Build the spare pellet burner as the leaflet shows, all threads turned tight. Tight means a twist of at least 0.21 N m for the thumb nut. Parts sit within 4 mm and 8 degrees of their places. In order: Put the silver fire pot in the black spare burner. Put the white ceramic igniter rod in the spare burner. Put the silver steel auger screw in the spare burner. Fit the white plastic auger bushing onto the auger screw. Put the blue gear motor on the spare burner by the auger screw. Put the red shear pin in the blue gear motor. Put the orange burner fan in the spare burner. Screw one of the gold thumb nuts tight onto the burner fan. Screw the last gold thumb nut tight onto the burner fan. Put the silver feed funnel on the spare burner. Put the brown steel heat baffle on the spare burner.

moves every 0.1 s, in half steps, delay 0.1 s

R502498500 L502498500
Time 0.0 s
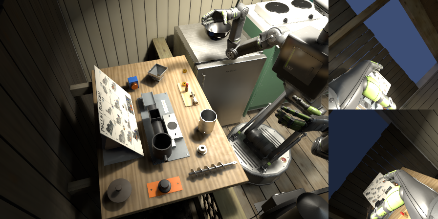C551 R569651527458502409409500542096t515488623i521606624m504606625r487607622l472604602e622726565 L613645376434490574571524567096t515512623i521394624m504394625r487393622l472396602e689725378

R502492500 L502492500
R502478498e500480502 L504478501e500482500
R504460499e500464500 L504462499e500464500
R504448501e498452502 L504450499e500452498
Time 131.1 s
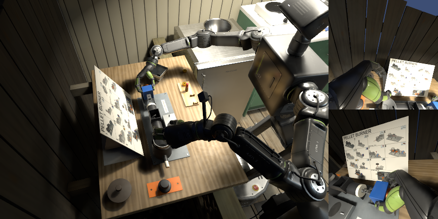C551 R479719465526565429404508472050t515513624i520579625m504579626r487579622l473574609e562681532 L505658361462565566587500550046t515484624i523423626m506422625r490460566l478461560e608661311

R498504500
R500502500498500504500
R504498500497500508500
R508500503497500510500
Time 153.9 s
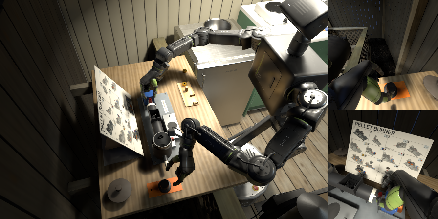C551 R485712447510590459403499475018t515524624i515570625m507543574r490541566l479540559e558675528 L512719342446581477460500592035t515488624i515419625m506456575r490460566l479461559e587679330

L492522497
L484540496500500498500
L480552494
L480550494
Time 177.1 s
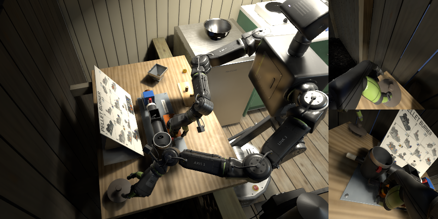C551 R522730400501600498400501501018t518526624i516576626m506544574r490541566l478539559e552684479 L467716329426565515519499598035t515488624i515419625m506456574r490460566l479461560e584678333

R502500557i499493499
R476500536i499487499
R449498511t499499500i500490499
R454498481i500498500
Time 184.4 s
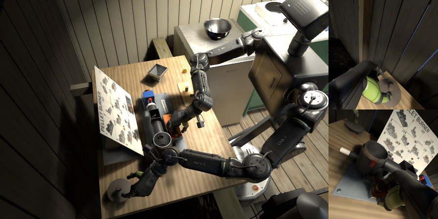C551 R521731408501600499400501501017t515525624i515572625m506544574r490541566l478539559e551684486 L467715330426565515519500598035t515488624i515419625m506456574r490460566l479461560e584678333

R454498481i500498500
R477498464i500501500
R494498455
R505496452t510505501
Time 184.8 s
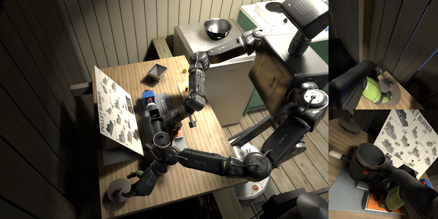C551 R513731404502600500400502502022t504519624i515568625m506544574r490541566l478539559e552683479 L468715330426565515519500598035t515488624i515419625m506456574r490460566l479461560e584678333

R530496465t516509501
R550498487t515515500
R547500517t504506499
R528496541t498500500
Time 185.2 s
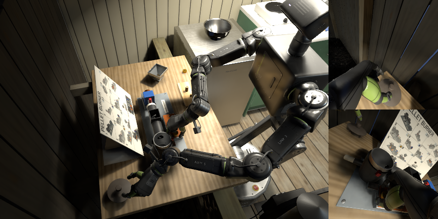C551 R521731399501600500400501501015t519527624i515569625m506544574r490541566l478539559e553685477 L467716329426565515519499598035t515488624i515419625m506456574r490460566l479461560e584678333

R513496554t496498500e494500546
R502500557e494496544
R476500536t498499500i499488499
R449498509i500492499
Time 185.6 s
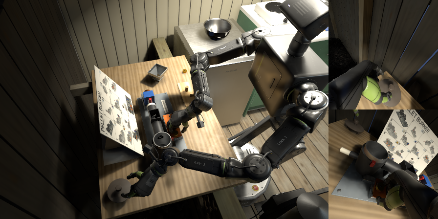C551 R521731408501600499400501501018t516525624i515572625m506544574r490541566l478539559e551684486 L467715330426565515519500598035t515488624i515419625m506456574r490460566l479461560e584678333

R454498481i500498500
R478498462i500501500
R494498455
R505496452t510504500
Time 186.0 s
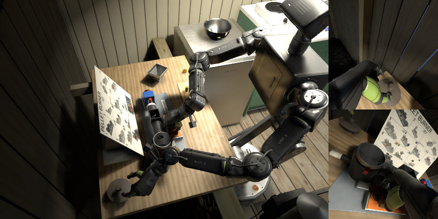C551 R514731403502600500400502501023t502518624i515568625m506543574r490541566l478539559e552683479 L468715330426565515519500598035t515488624i515419625m506456574r490460566l479461560e584678333

R530496463t516508500
R552496479t520512500e503504492
R547500515t509508499
R526498539t500501500
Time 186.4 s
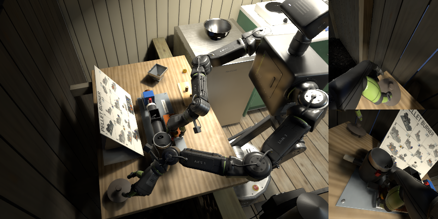C551 R520731398502600500400502501016t518525624i515569625m506544574r490541566l478539559e552684477 L467716329426565515519499598035t515488624i515419625m506456574r490460566l479461560e584678333

R513498554t497498501
R502500559t496498501
R476502544i498488499
R448498513i500490499
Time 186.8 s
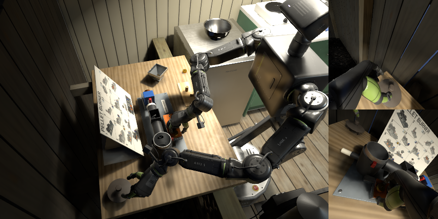C551 R521731407501600499400501501018t516524624i515573626m506544574r490541566l478539559e552685486 L467715330426565515519500598035t515488624i515419625m506456574r490460566l479461560e584678333

R453498483i500497500
R478498462i500501500
R494498453e503490452
R505496452t509504500e505492452
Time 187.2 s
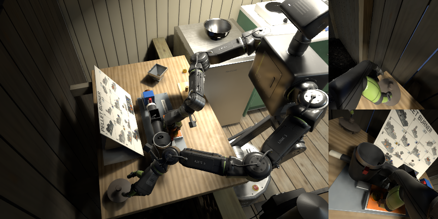C551 R513731404502600501400502502020t501520623i515567625m506544574r490541566l478539559e552683479 L468715330426565515519500598035t515488624i515419625m506456574r490460566l479461560e584678333

R530496461t516506501e505500468
R555496475t520509501i500503500e505508490
R547498509t515510499i500501500e500508516
R529498537t502502500
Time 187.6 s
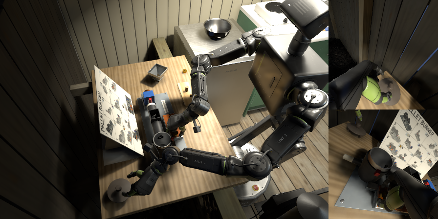C551 R520731398502600499400502501016t516525624i515569625m506544574r490541566l478539559e552684477 L467716329426565515519499598035t515488624i515419625m506456574r490460566l479461560e584678333

R513498554t498498500
R506500561t495497500
R505502551t497498500i497489498
Ri499488498
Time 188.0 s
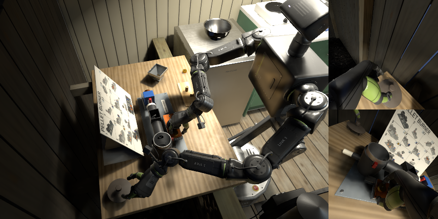C551 R522731407501600499400501501019t516525624i515574626m506544574r490541566l478539559e552685486 L467716330426565515519500598035t515488624i515419625m506456574r490460566l479461560e584678333

Ri499496499
Ri499500500
Ri500502501
hold
